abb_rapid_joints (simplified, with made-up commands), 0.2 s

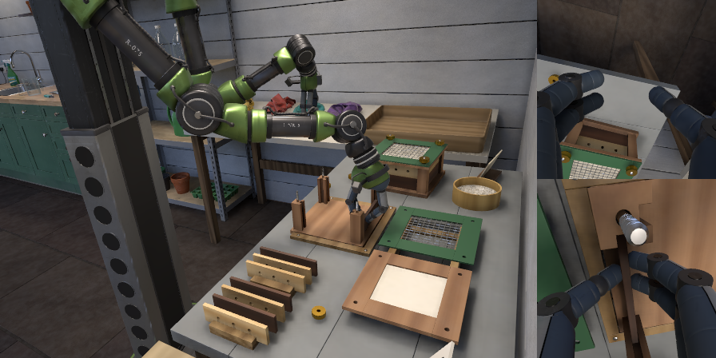R joints -22 28 54 -23 -57 -136, 627 -29 54, -13 2 -99, -96 24 13, 3, tips 0 -11 144, 12 9 146, -12 9 146. L joints 19 -4 121 -36 -97 -125, 404 399 203, 0 0 -100, 8 100 0, 41, tips 0 30 145, 12 -29 146, -12 -29 146. Torso joints 788. Base. Camera 715 -913 565, -32 86 -40, 95 31 -10
T_ROB_R: MoveAbsJ [-22.1,28.2,54.1,-23.0,-57.4,-135.8], v10, fine, tool0;
T_ROB_R: g_MoveTo 3.0;
T_ROB_R: Set_thumb [0.0,-11.1,144.3];
T_ROB_R: Set_index [11.5,8.7,146.3];
T_ROB_R: Set_middle [-11.5,9.2,145.9];
T_ROB_L: MoveAbsJ [18.7,-3.8,121.2,-36.5,-97.4,-124.5], v10, fine, tool0;
T_ROB_L: g_MoveTo 41.2;
T_ROB_L: Set_thumb [0.0,29.7,145.3];
T_ROB_L: Set_index [11.5,-28.5,146.4];
T_ROB_L: Set_middle [-11.5,-28.6,146.3];
Set_torso [788.4];
Set_base [0.0,0.0,0.0];

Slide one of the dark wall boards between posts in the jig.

T_ROB_R: MoveAbsJ [-22.1,28.3,54.0,-23.0,-57.3,-135.7], v10, fine, tool0;
T_ROB_R: g_MoveTo 6.2;
T_ROB_R: Set_thumb [0.0,-13.1,144.3];
T_ROB_R: Set_index [11.5,11.7,146.3];
T_ROB_R: Set_middle [-11.5,12.2,145.9];
T_ROB_L: Set_thumb [0.0,29.8,145.3];
T_ROB_L: Set_index [11.5,-28.6,146.3];
T_ROB_L: Set_middle [-11.5,-28.8,146.2];
